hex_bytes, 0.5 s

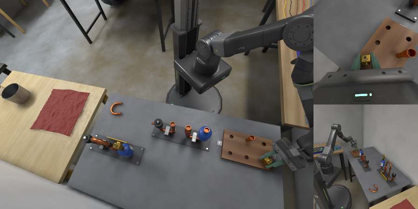R 372 745 60, -53 82 -23, -39 0 92, 28. Base. Camera 1592, -13 89 44, 99 14 0

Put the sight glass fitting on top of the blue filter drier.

A7E91E6558EF6F765CFFF800800800
